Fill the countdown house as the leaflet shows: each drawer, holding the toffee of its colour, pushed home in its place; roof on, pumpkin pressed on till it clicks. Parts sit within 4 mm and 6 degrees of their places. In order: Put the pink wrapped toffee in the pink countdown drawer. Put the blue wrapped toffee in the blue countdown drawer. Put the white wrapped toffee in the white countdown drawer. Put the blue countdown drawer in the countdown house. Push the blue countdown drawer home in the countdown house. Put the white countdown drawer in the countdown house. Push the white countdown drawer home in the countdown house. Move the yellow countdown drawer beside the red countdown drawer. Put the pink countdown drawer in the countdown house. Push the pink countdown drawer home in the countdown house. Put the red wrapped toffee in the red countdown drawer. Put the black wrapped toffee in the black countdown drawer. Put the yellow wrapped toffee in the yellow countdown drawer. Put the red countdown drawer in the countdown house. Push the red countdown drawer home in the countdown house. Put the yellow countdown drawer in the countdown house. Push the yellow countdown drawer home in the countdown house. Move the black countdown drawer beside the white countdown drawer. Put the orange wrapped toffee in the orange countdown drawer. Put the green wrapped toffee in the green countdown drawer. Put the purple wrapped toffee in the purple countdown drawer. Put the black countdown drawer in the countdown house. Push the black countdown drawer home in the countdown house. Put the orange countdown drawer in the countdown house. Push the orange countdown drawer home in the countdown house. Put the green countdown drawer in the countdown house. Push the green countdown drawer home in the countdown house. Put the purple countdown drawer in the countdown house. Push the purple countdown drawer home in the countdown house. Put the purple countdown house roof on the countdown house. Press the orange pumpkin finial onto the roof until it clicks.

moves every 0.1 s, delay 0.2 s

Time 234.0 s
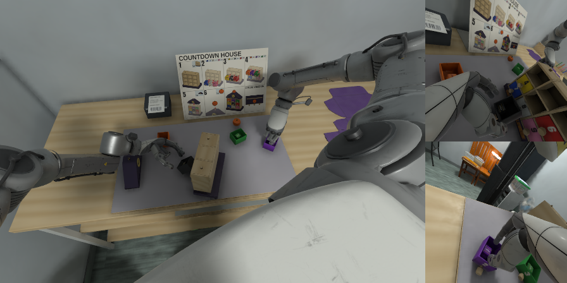C556 R567676375498600501456500410014t515529634i516572635m507547573r489545565e605564345 L466674348576547454469464412065t512490634i526409635m507408635r489457572e404584285 E467555

L510509493i500505500e507515495
L508506494500500500500t501495500i500505500m500505500e505511497
L505502495t501496500i500505500m500505500e504506499
L502500497t501496500i500505500m500505500e504503500
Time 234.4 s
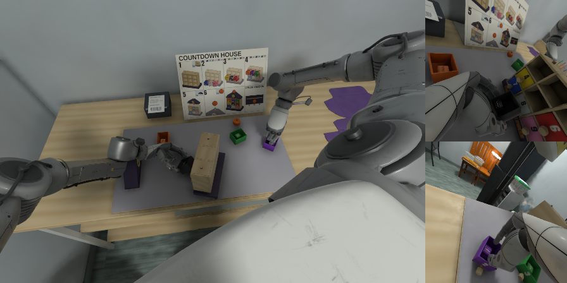C556 R567676375498600501456500410015t515529634i516572635m507547573r489545565e605564345 L470679346576546454469463412056t513485634i526413635m507413635r489457572e406590283 E467555

Li500505500m500505500e504503501
Lt501496500i500505500m500505500
Lt500499500i500501500m500501500
Ri500500501 Lt501490499i500503499m500503499r500500498
